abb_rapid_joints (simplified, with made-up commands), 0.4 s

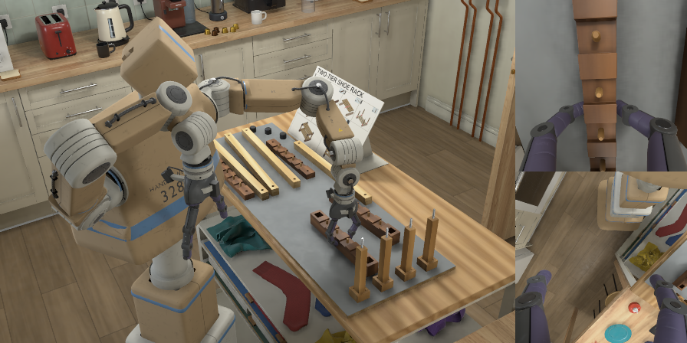R joints 145 28 -100 117 -83 50 88, 283 -200 410, 0 0 -100, 0 100 0, 126, tips 0 -74 146, 0 74 147. L joints 88 38 -116 86 -63 0 14, 406 323 44, 0 0 -100, 57 82 0, 31, tips 0 23 145, 0 -24 146. Torso joints 632. Base. Camera 854 -1003 1161, -41 74 -53, 89 45 -5
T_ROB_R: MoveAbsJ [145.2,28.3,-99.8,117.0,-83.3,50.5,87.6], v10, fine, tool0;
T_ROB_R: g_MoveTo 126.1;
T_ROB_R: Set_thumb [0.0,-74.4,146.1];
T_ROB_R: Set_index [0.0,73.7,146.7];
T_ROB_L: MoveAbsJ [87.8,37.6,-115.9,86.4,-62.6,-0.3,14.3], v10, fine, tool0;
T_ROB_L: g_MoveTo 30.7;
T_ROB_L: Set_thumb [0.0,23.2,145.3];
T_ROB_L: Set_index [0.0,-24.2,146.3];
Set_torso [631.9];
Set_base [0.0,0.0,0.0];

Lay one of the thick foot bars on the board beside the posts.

T_ROB_R: MoveAbsJ [145.2,28.4,-99.8,117.1,-83.3,50.5,87.6], v10, fine, tool0;
T_ROB_R: Set_index [0.0,73.6,146.8];
T_ROB_L: MoveAbsJ [97.9,38.4,-113.4,91.1,-71.2,5.4,8.4], v200, fine, tool0;
T_ROB_L: g_MoveTo 15.8;
T_ROB_L: Set_thumb [0.0,-9.8,129.3];
T_ROB_L: Set_index [0.0,23.1,118.4];
Set_base [0.2,-0.2,0.0];
